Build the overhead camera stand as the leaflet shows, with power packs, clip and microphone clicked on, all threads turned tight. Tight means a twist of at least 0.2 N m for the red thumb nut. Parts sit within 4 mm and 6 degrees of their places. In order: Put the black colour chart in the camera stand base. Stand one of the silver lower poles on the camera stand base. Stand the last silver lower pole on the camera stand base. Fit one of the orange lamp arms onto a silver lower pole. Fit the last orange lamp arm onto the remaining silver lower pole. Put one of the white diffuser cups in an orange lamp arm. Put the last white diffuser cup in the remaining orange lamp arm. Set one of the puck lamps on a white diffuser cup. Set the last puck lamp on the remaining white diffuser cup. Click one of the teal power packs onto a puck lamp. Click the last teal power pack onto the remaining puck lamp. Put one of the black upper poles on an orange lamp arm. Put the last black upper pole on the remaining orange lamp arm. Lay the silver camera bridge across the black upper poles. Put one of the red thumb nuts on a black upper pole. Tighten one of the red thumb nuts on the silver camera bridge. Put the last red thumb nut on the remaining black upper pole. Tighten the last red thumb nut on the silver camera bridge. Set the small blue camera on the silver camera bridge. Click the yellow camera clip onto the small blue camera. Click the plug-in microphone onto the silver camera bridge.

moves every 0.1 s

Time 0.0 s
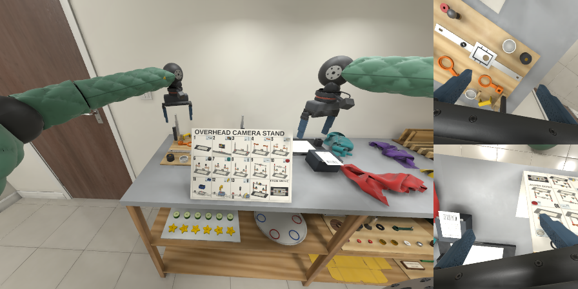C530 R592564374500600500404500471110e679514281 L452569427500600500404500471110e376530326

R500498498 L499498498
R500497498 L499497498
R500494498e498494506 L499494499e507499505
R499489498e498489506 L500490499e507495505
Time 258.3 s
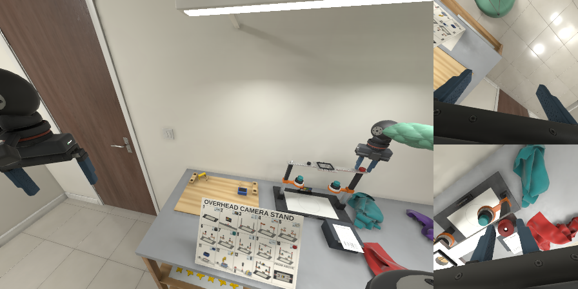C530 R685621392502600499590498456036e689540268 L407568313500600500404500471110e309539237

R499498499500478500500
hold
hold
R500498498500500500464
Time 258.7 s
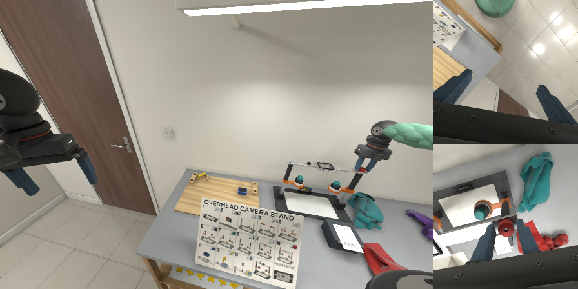C530 R685621392502600499597498474036e689540268 L407568313500600500404500471110e309539237

hold
R499498498
hold
hold
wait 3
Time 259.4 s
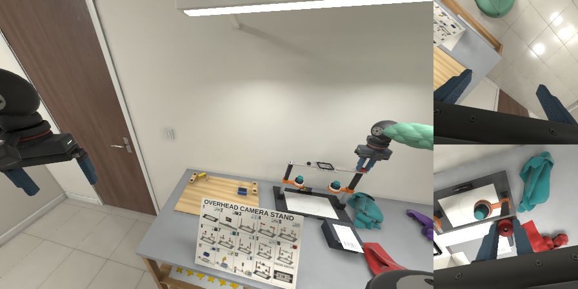C530 R685621392502600499597497474025e689540268 L407568313500600500404500471110e309539237

R499499499
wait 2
R500499498501522500500
R500499498502543500500e500505505
R500499498502551500500
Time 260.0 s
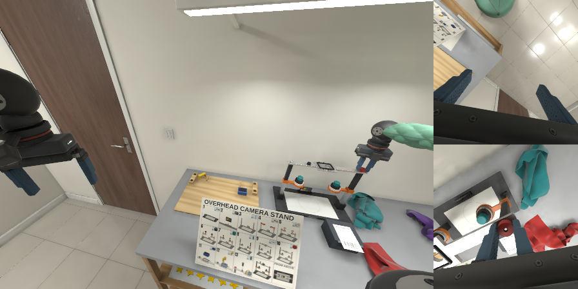C530 R685621392502600499585498447025e689540268 L407568313500600500404500471110e309539237

R500499499501552500500
R500499499501553500500
R500499499501553500500
R500499498501552500500
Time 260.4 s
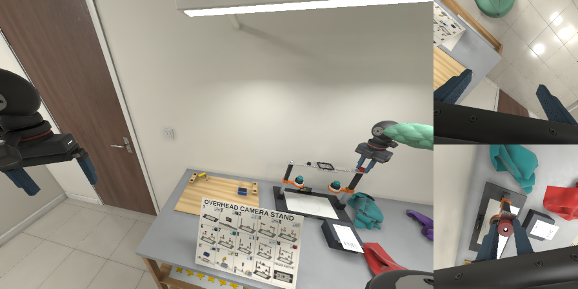C530 R686621392501600499525499403025e689539268 L407568313500600500404500471110e309539237

R501499498501552500500e500505505
R501499498501552500500
R500499498500552500500
R500499498500553500500
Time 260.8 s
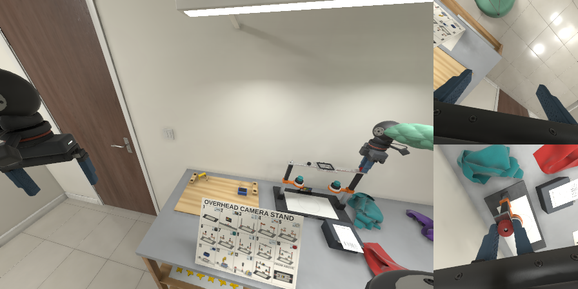C530 R686622392501600500452500412025e689539268 L407568313500600500404500471110e309539237

R500499498500552500500
R500500498500552500500
R500500498500552500500e500506506
R500500498500553500500
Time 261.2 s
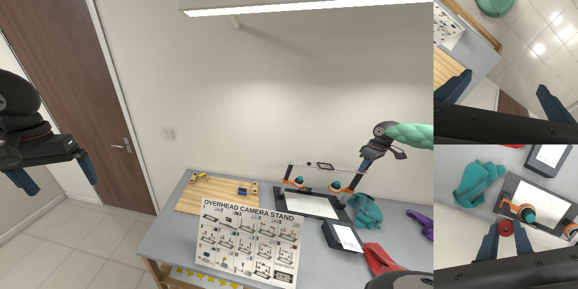C530 R686622392500600500405500469025e689538268 L407569313500600500404500471110e309539237

R500500498500553500500
R500500498500554500500
R500500498500556500500
R500500498500556500500
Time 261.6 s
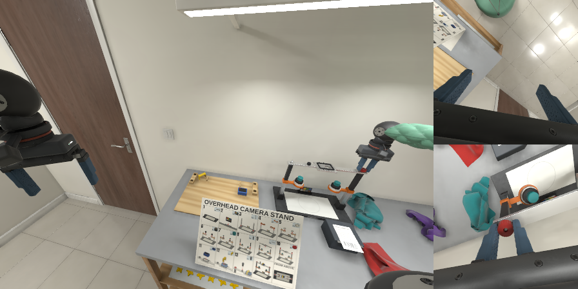C530 R687622392500600500412500547025e689538268 L407569313500600500404500471110e309539238

R499500498500556500500
R499500498500556500500e500506506
R499500498500555501500
R500500498500543501500
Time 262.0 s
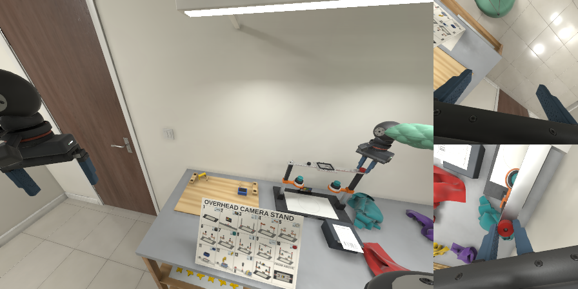C530 R687622392500600500472500596025e689537268 L407569313500600500404500471110e309539238

R500500498500533500500
R499500498500526500500
R499500498500525500500
R499500498500525500500
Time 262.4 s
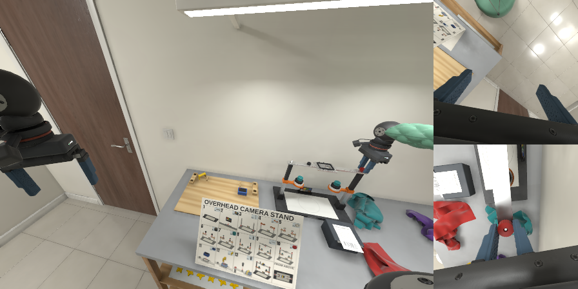C530 R687622392500600500515500599025e688536269 L407569313500600500404500471110e309539238

R499500498500524500500
R499500498500524500500
R499499499500524500500
R499499499500516500500
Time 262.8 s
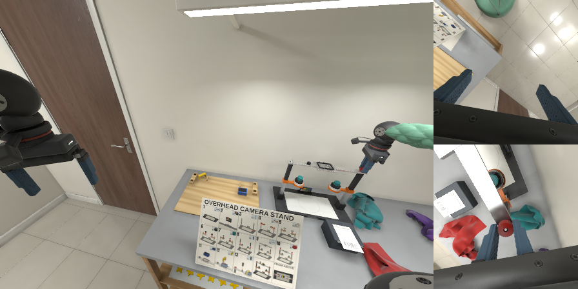C530 R687622392500600500544500590025e688536269 L407569313500600500404500471110e309539238

hold
R499499498
hold
R499499498500500500512
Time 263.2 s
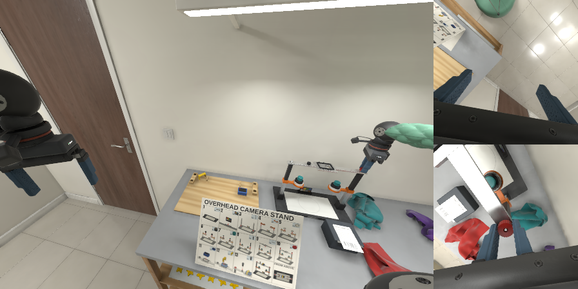C530 R687622392500600500552500585024e688536269 L407569313500600500404500471110e309539237

hold
R499499498500499500500
hold
R499497498500496500500
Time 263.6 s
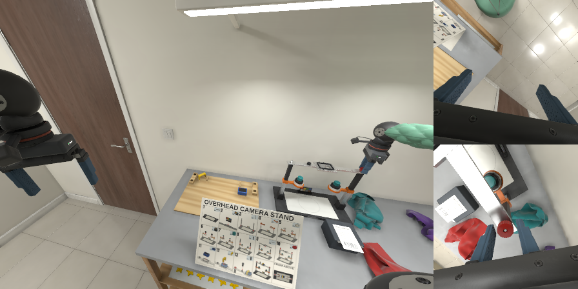C530 R686622392500600500552500586036e688536269 L407569313500600500404500471110e309539237

R499497498500480500500
R499497498501462500500
R499498499501453500500
R499498499500455500500
